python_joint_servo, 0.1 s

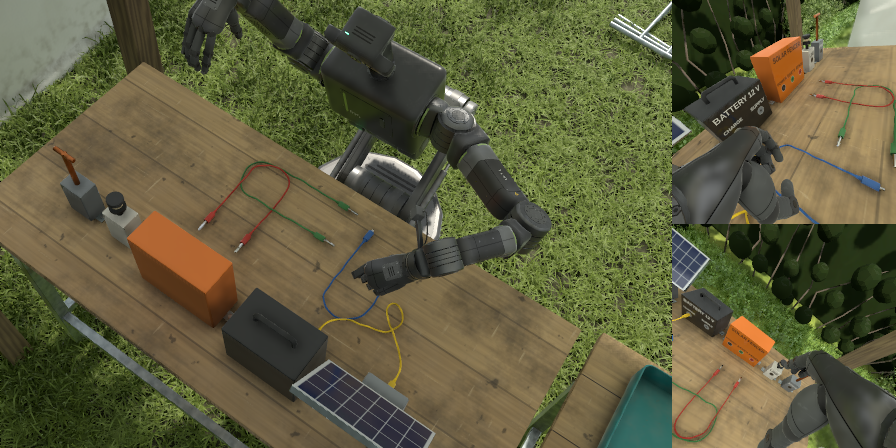R joints 167 22 -84 50 -82 115 -149, 466 -190 453, 0 0 -100, 100 0 0, 96, tips 15 -12 123, 21 106 124, 4 106 125, -13 107 122, -28 104 102. L joints 115 61 -71 85 118 -85 -1, 539 274 111, -28 -27 -92, -78 63 5, 15, tips 17 -26 107, 17 -68 107, 6 -44 74, -10 -40 66, -21 -39 60. Torso joints 109. Base. Camera 1232 537 1527, -45 -24 -86, -56 83 6
right.servo_j([2.917, 0.392, -1.463, 0.881, -1.432, 2.011, -2.600])
right.gripper.move(0.096)
right.move_thumb(0.015, -0.012, 0.123)
right.move_index(0.021, 0.106, 0.124)
right.move_middle(0.004, 0.106, 0.125)
right.move_ring(-0.013, 0.107, 0.122)
right.move_little(-0.028, 0.104, 0.102)
left.servo_j([2.008, 1.064, -1.245, 1.489, 2.051, -1.479, -0.009])
left.gripper.move(0.015)
left.move_thumb(0.017, -0.026, 0.107)
left.move_index(0.017, -0.068, 0.107)
left.move_middle(0.006, -0.044, 0.074)
left.move_ring(-0.010, -0.040, 0.066)
left.move_little(-0.021, -0.039, 0.060)
torso.move(0.109)
base.move(0.000, 0.000, 0.000)

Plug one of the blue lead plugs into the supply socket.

left.servo_j([1.963, 1.037, -1.207, 1.419, 2.149, -1.608, -0.264])
left.move_ring(-0.010, -0.041, 0.066)
